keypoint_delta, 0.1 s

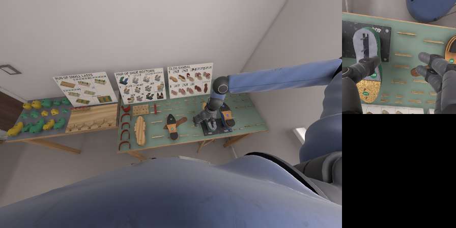R 236 778 366, -2 100 1, -98 -1 -21, 76, tips 0 -50 176, 15 48 178, -15 48 178. Base. Camera 942, 0 87 49, 100 0 0

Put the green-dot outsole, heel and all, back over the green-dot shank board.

R444507497504501502495501500t500500500i500500500m500500500 B500500500
